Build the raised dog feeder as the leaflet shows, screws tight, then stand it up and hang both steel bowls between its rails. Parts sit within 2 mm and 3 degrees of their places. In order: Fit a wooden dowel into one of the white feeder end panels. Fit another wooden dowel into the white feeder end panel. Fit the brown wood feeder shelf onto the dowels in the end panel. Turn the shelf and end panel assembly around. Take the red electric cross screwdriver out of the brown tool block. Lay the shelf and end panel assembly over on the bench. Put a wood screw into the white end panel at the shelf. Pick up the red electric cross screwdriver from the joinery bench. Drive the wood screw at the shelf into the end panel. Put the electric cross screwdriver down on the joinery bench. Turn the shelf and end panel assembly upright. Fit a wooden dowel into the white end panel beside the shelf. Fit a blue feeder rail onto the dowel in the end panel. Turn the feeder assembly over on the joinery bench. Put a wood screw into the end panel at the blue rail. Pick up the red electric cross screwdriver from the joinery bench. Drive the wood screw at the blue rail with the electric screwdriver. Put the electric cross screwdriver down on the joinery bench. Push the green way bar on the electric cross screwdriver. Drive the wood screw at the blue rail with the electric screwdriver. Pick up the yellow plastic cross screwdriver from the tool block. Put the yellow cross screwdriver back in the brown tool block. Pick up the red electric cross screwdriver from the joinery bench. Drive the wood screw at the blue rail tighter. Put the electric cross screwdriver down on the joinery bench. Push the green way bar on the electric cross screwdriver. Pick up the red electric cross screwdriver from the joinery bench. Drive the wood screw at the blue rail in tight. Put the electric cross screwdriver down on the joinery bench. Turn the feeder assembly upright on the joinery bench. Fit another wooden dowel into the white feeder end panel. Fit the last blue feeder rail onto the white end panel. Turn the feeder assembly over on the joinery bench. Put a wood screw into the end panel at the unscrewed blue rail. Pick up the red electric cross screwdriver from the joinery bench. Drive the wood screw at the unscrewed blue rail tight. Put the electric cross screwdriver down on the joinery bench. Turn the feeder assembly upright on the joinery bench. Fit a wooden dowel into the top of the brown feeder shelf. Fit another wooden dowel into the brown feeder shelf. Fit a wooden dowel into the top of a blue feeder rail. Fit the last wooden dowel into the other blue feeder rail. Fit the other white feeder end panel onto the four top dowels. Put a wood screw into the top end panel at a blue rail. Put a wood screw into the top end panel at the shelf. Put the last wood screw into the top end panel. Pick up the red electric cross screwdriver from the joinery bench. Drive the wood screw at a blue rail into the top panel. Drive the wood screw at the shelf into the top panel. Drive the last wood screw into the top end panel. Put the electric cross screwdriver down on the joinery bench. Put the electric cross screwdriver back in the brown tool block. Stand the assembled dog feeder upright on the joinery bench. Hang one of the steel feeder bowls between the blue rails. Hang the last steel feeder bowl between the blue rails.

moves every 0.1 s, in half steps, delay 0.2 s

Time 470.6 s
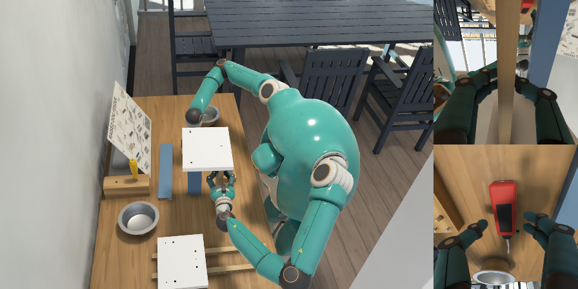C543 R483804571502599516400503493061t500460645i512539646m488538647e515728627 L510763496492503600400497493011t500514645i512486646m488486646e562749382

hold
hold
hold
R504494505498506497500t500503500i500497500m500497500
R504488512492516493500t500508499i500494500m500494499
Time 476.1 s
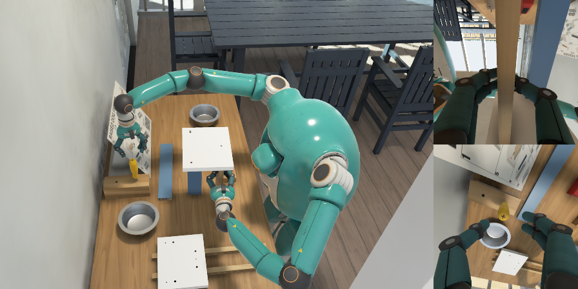C543 R422761518501600500585499553055t500463645i512536646m488535646e483701562 L510763496493503600400497493011t500514645i512486646m488486646e562749382

R496550495500488500500
R498550497
R499542498
R502534499
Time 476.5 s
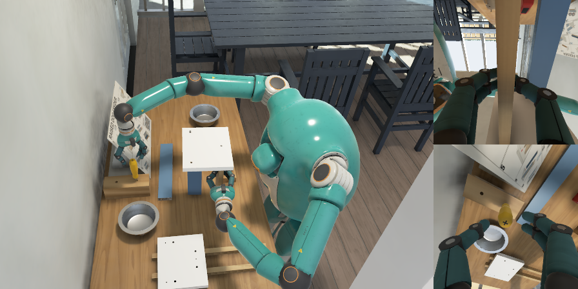C543 R422770517501600500580499560055t500463645i512536646m488535646e483706560 L510763496493503600400497493011t500514645i512486646m488486646e562749382

R500522500
R500512500
R500506500
hold
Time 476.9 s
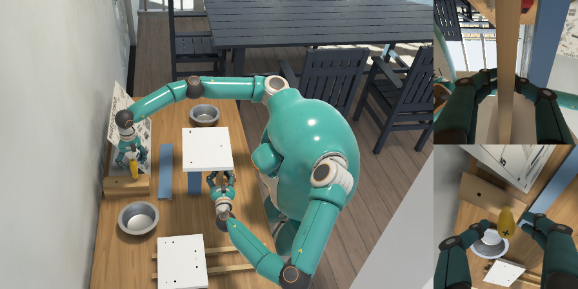C543 R422776517500600500580500560055t500463645i512536646m488535646e482709560 L510763496493503600400497493011t500514645i512486646m488486646e562749382

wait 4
R502498499
hold
hold
hold
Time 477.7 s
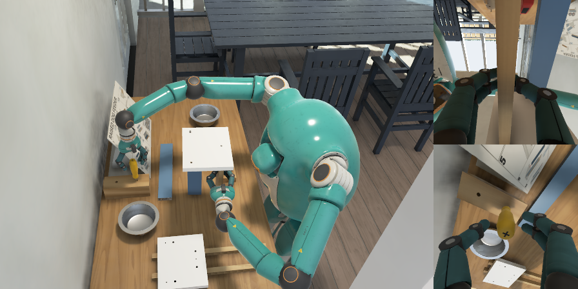C543 R422777517500600500580500560055t500463645i512536646m488535646e482710560 L510763496493503600400497493011t500514645i512486646m488486646e562749382

Rt500505500i500495500m500495500
hold
Ri500495500
Rt500504500i500495500m500495500
Rt500504500i500495500m500495500
Rt500504500i500495500m500495500
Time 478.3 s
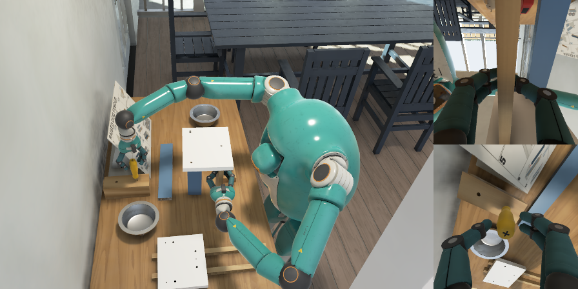C543 R422777517500600500580500560046t500468645i512531646m488531646e482710560 L510763496493503600400497493011t500514645i512486646m488486646e562749382

Rt500504500i500495500m500495500
Rt500504500i500495500m500496500
Rt500504500i500495500m500496500
Rt500504500i500495500m500496500
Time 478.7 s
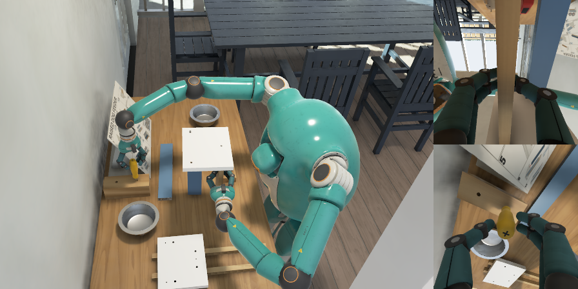C543 R422777517500600500580500560035t500473645i512525646m488525646e482710560 L510763496493503600400497493011t500514645i512486646m488486646e562749382

Rt500504500i500495500m500496500
Rt500504500i500495500m500496500
Rt500504500i500495500m500496500
Rt500499500i500499500m500499500
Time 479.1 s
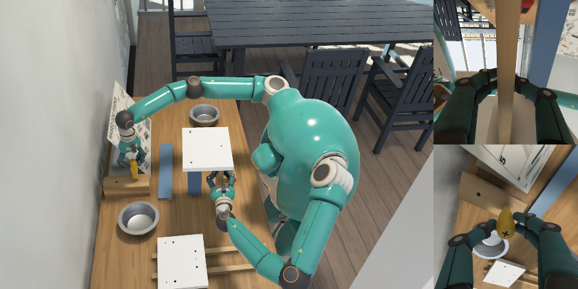C543 R422777517500600500580500560025t500477645i512519646m488521646e482710560 L510763496493503600400497493011t500514645i512486646m488486646e562749382

Rt500513495i500490496m500490496
Rt500527487i500479491m500479491
Rt500537479i500471486m500472487
Ri500474488m500472487
Ri500475487m500470486
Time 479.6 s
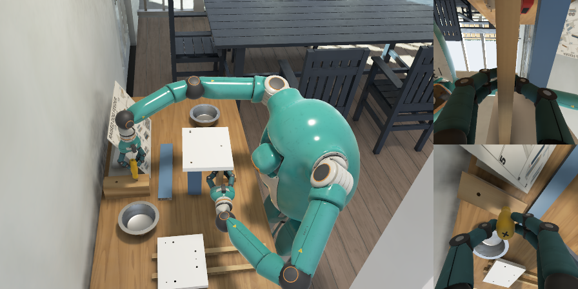C543 R422777517500600500580500560020t500480644i512515646m488519646e482710560 L510763496493503600400497493011t500514645i512486646m488486646e562749382

R500498500
hold
Ri500475488
hold
hold
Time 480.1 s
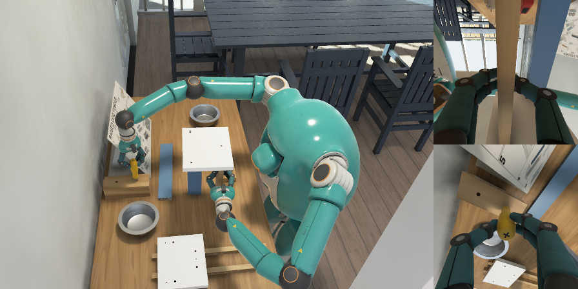C543 R422777517501600500580499560017t500482644i512514645m488519646e482710560 L510763496493503600400497493011t500514645i512486646m488486646e562749382

R500496500
R500490500
R500480500
R500470500
R500462500
R500454500
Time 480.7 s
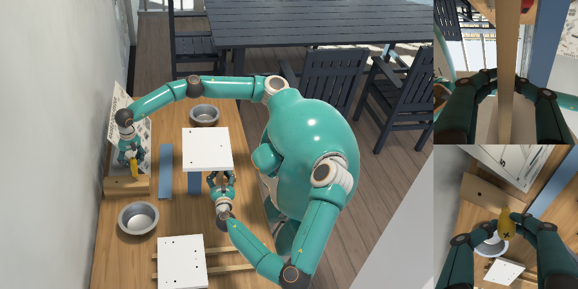C543 R422774517501600500580499560017t500482644i512514645m488519646e483709560 L510763496493503600400497493011t500514645i512486646m488486646e562749382

R500450500
R500450500
R500454500
R500462500
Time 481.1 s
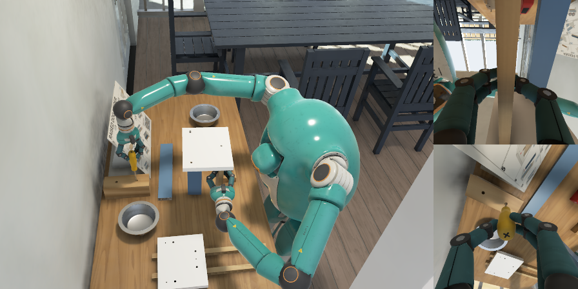C543 R422764517501600500580500560017t500482644i512514645m488519646e483704560 L510763496493503600400497493011t500514645i512486646m488486646e562749382

R500478500
R500490500
hold
hold
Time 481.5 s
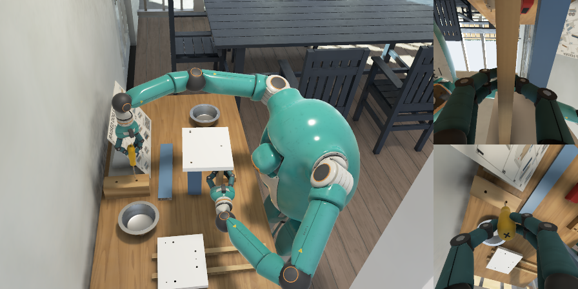C543 R422757517500600500580500560017t500482644i512514645m488519646e483700559 L510763496493503600400497493011t500514645i512486646m488486646e562749382

hold
R516496495497504500500
R536494491493510498500
R559490486486520495500t500533481m500469485e508476568
R582488480480528493500
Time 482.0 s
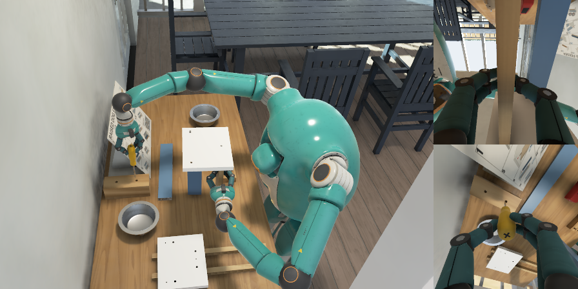C543 R423757517501600499581500559017t500482644i512514645m488519646e483700561 L510763496493503600400497493011t500514645i512486646m488486646e562749382

R597482476477532492500
R600480474477534492500
R594474476480534493500
R581462478484534492500
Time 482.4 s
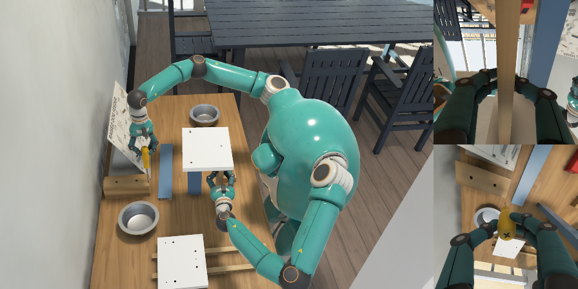C543 R439754513503599486590503543017t500482644i512514645m488519646e486695578 L510763496493503600400497493011t500514645i512486646m488486646e562749382

R560438481496534491500
R539416486506534491500
R525402489513532491500
R518396491517534490500
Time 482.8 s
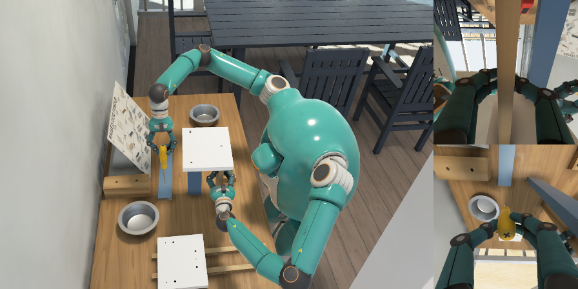C543 R456746508503597476598501518017t500482644i512514645m488519646e490689588 L510763496493503600400497493011t500514645i512486646m488486646e562749382

R517392493518534491500e514436448
R517394493518532491500
R517392493518532491500
R516398491520534490500
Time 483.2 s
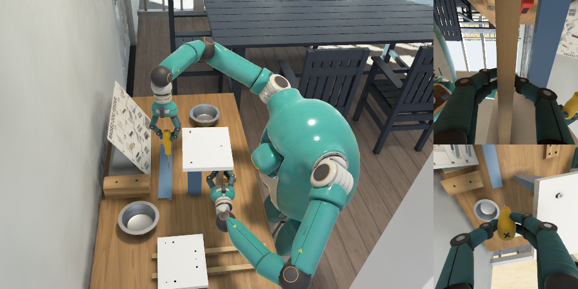C543 R461724506505599486600494493017t500482644i512514645m488519646e493677580 L510763496493503600400497493011t500514645i512486646m488486646e562749382

R516396491518534491500
R517398493518532491500e534444425
R516416498515526494500e540444436
R514438499510522497500e534460455
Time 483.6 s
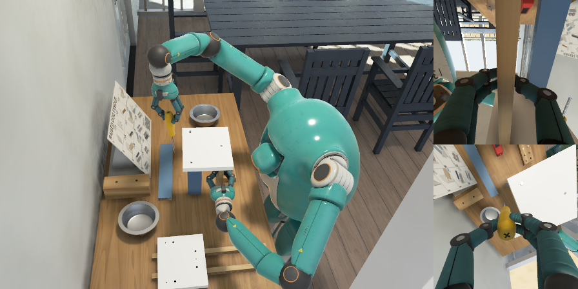C543 R464701505509600498594491468017t500482644i512514645m488519646e497666567 L510763496493503600400497493011t500514645i512486646m488486646e562749382

R511448502509518498500e536460458
R520458510506520501500e544454482 Le499500498
R539468526502524506500e548450539
R552478541497524512500
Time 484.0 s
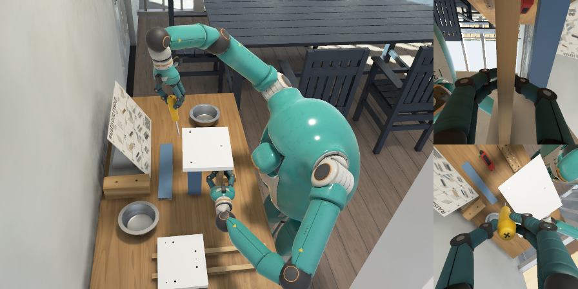C543 R468686505513599505587491451017t500482644i512514645m488519646e505656555 L510763496493503600400497493011t500514645i512486646m488486646e562748382

R552502547493522515500
R543508538494516512500e523492589
R530506528495510506500e515500564
R515504514496506505500i500476489m500468484
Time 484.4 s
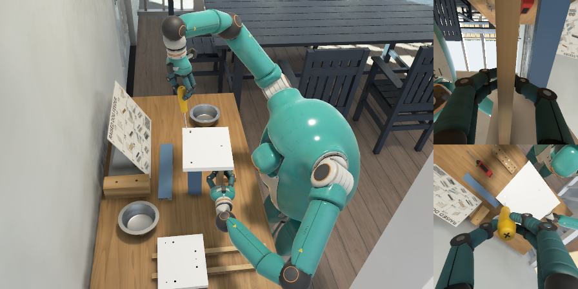C543 R477682512506600502577497437017t500482644i512514645m488519646e515647569 L511763496493503600400497493011t500514645i512486646m488486646e562749382

R508500507
R504500502500502500500
hold
hold
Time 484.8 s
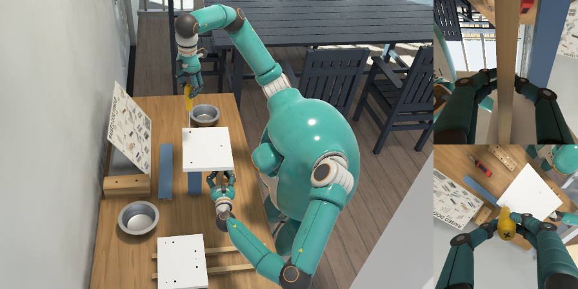C543 R481683516502600499574498433017t500482644i512514645m488519646e517646578 L510763496493503600400497493011t500514645i512486646m488486646e562748382

hold
R500498500
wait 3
R500502500
R502506499
R502510499
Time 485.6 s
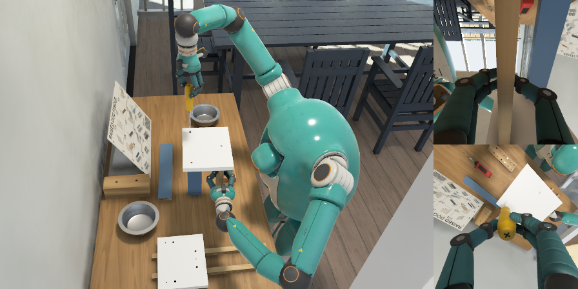C543 R481683516502600499573498432017t500482644i512514645m488519646e517647578 L510763496493503600400497493011t500514645i512486646m488486646e562748382

R502512499
R500510497
R500508497
R500508497
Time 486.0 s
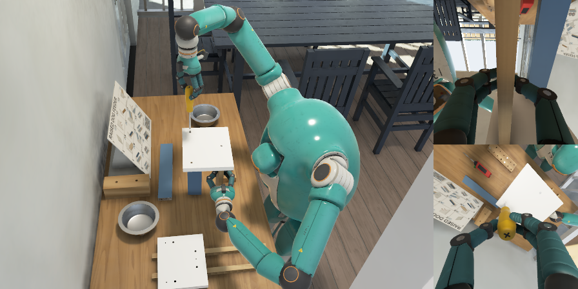C543 R482685516502600499573498432017t500482644i512514645m488519646e517647579 L510763496493503600400497493011t500514645i512486646m488486646e562748382

R500506500
R500506500
R500506500
R500508500
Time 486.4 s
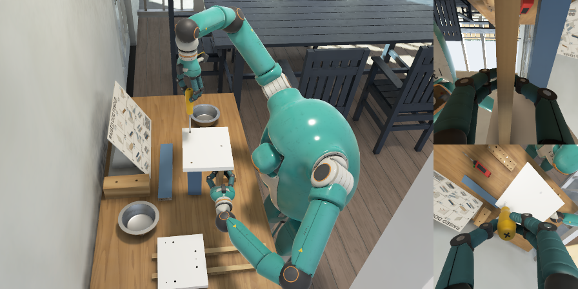C543 R481687516502600499573498432017t500482644i512514645m488519646e517647579 L510763496493503600400497493011t500514645i512486646m488486646e562748382

R500508500
R500510500
hold
hold
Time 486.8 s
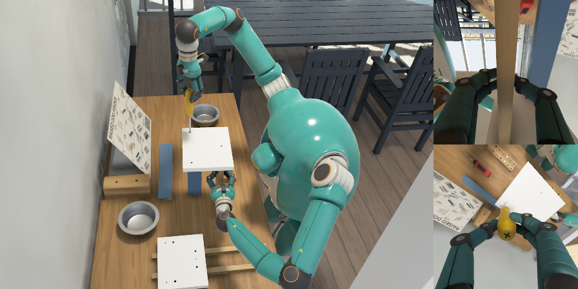C543 R482688516502600499573498432017t500482644i512514645m488519646e516647580 L510763496492503600400497493011t500514645i512486646m488486646e562748382

R497510500
hold
Rt500532483m500467483
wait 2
R500512500
R500514500
R498518501500496500500
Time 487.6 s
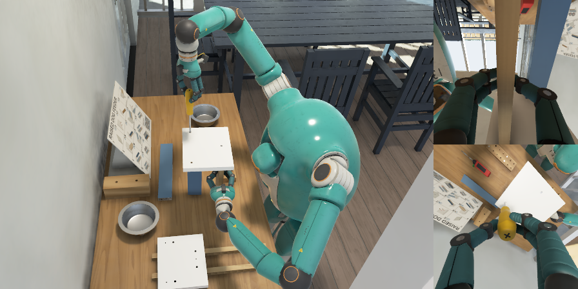C543 R481688516502600499573498432017t500482643i512514645m488519646e516648580 L510763496493503600400497493011t500514645i512486646m488486646e562749382

R498522501500490500500
R498522501502480499500t500533481i500474487m500471487
R496522501503470498500
R496522501502462499500
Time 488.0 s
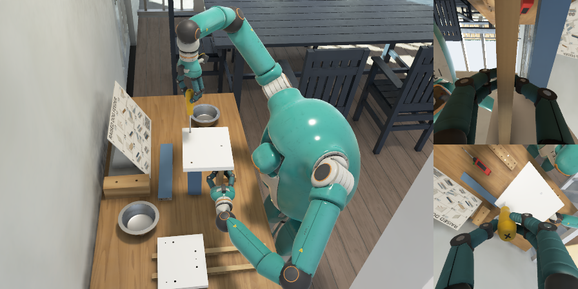C543 R482688516501600498577498436017t500482643i512514645m488519646e516648580 L511763496492503600400497493011t500514645i512486646m488486646e562748382

R497522502502458499500
R498520504502458499500
R497518502502458499500
R497518502504460499500
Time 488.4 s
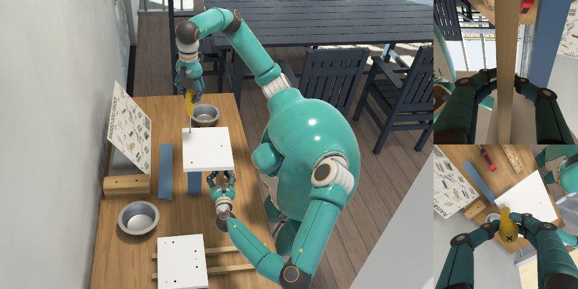C543 R482688515502600499591498459015t500485642i512514645m488520646e514649580 L511763496493503600400497493011t500514645i512486646m488486646e562749382

R497518502504466499500e496504498
R498518501502476499500
Rt500528484i500477488m500467485
R497514502503492500500t500524486i500490495m500463484
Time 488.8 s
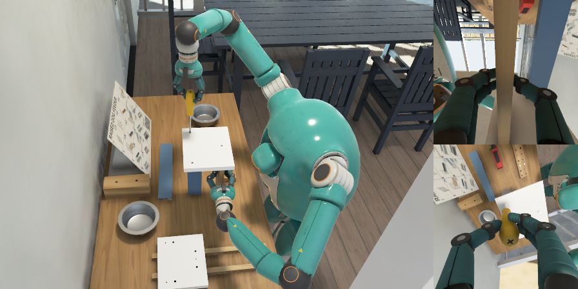C543 R482689516502600499598498482008t500489640i512504641m488525647e513650580 L511763496493502600400497493011t500514645i512485646m488486647e562749382

Ri500492497m500462484
R497514502504496499500
hold
Lt500465478i500531483m500529485
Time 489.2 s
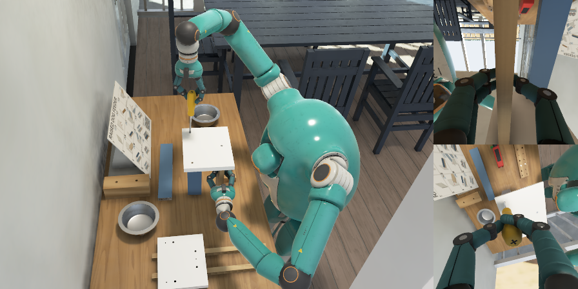C543 R482689515502600499599498484005t500491640i512499640m488526647e513651581 L511763496492503600400497493011t500514645i512485646m488486647e562749382

R497514502503502500500
R498514501503508500500
R498514501504516499500
R497514502504522499500
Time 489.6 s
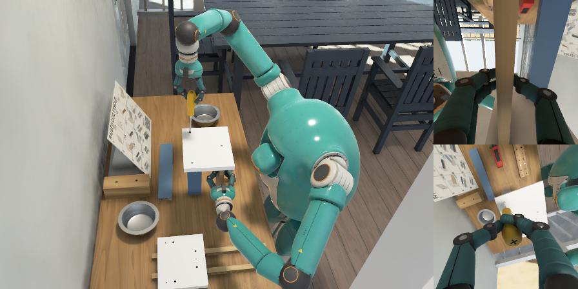C543 R482689516502600498598498481005t500490640i512499640m488526647e513651581 L511763496492503600400497493011t500514645i512485646m488486646e562749382

R497514502504528499500
R497512502504532499500
R497512502504532499500
R498514501503532500500t500524486i500493496m500461483
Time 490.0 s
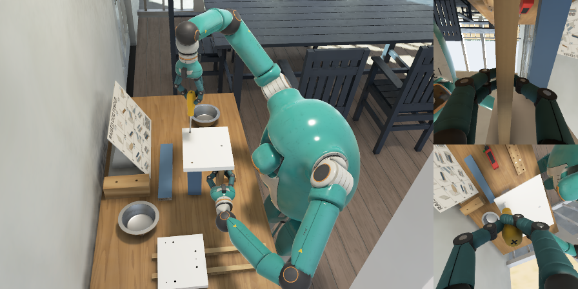C543 R482689515502600498593497464005t500491640i512499640m488526647e514650581 L511763496492503600400497493011t500514645i512485646m488486646e562749382

R500512503503530500500
R498512504503526500500
R497512502503518500500
hold
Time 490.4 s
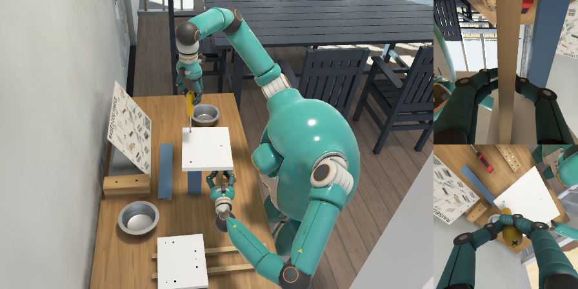C543 R482689515502600498584497445004t500491640i512498639m488526647e515649581 L510763496492503600400497493011t500514645i512486646m488486646e562749382

hold
R498512504503504500500
Rt500524486i500495497m500460482
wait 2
R497510502
R497506502
R497502502
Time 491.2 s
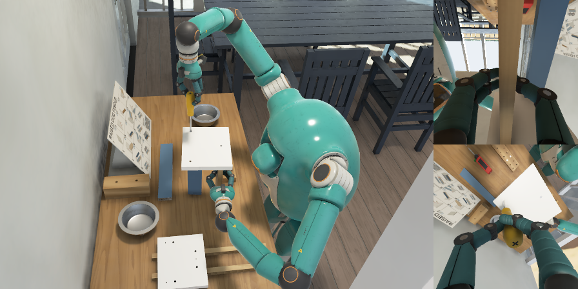C543 R482689515502600498581497441004t500491640i512498639m488527647e515649581 L510763496493503600400497493011t500515645i512486646m488487646e562749382

R500498503
R500494503
R498488501t500525485m500459482
R500486500
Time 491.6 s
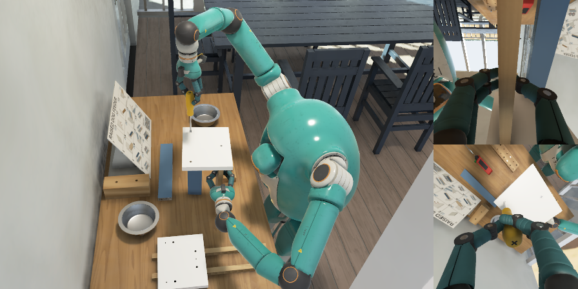C543 R482689516502600499580497441004t500491640i512498639m488526647e515649580 L510763496493503600400497493011t500514645i512486646m488486646e562749382

R500486500
R500488500
R499492498i500493497m500457480
R500496500
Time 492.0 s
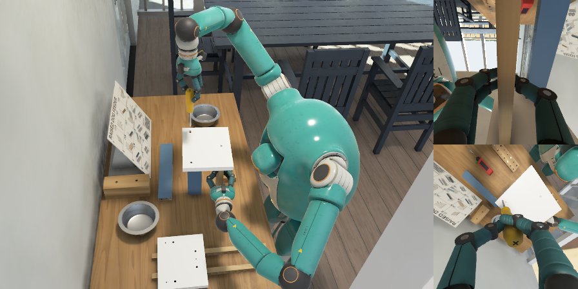C543 R481686516502600499580498440003t500492640i512498639m488527648e516648579 L510763496492503600400497493011t500514645i512486646m488486646e562749382

R500498500
hold
hold
hold
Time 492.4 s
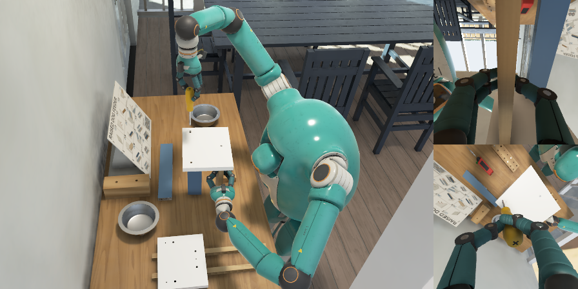C543 R481685516502600499580498440003t500492640i512498640m488527648e516648579 L510763496492503600400497493011t500514645i512486646m488486646e562749382

hold
hold
R500504500
hold
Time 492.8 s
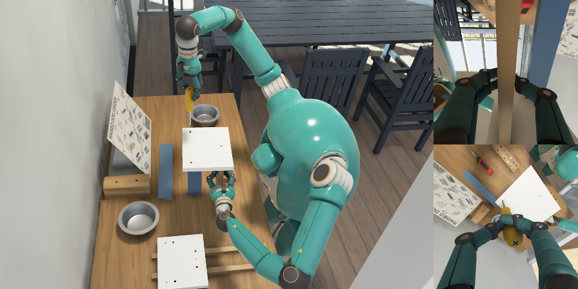C543 R481685516502600499580498440003t500492640i512498640m488527648e516648579 L510763496492503600400497493011t500514645i512486646m488486646e562749382

hold
hold
R490510500500504500500
R480524500500506500500
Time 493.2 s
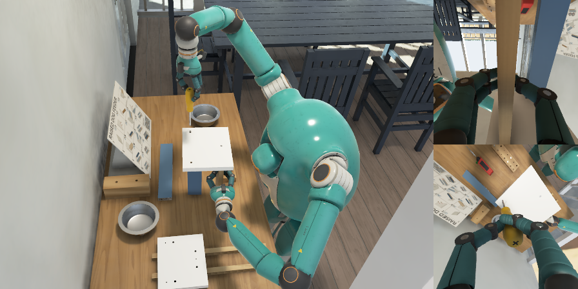C543 R481685516502600499580498440003t500492640i512498640m488527648e516648579 L510763496492503600400497493011t500514645i512486646m488486646e562749382

R463544500498512501500e487510499
R450560499497516502500
R443568500496518501500
R436590505500518500500i500489493m500458482
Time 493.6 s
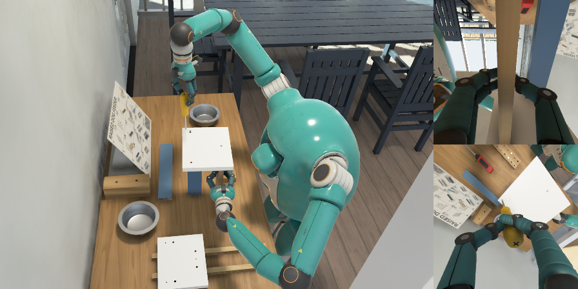C543 R475691515500600497575498434002t500493639i512498640m488528648e514649579 L510763496492503600400497492011t500515645i512486646m488487646e562748382

R438576501497518502500 Lt500463476i500529485
R443568500497520502500
R444568501497520502500
R444570499497520502500 Lt500464477i500530483
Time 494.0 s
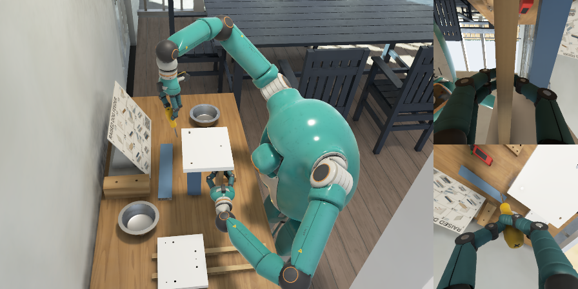C543 R461709515500600496565497424002t500493640i512497639m488527649e506656578 L510763496492503600400497492011t500514645i512486646m488486646e562749382

R444574499496522501500
R447572499496522501500e477526485
R447570502496522501500e475532486
R450570502496522501500e473536487
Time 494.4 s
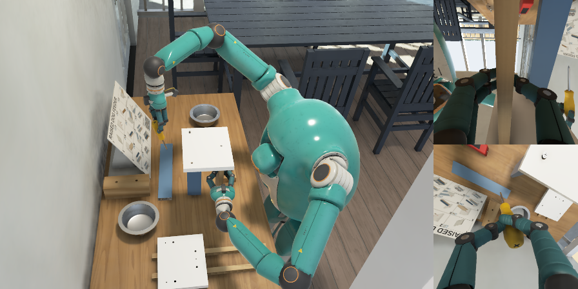C543 R451723515499600494554495416002t500493640i512497639m488527649e501662576 L510763496492503600400497492011t500514645i512486646m488486646e562749382

R446570505494522502500
R444574509494524502500
R444570511494524502500
R445568513495524504500
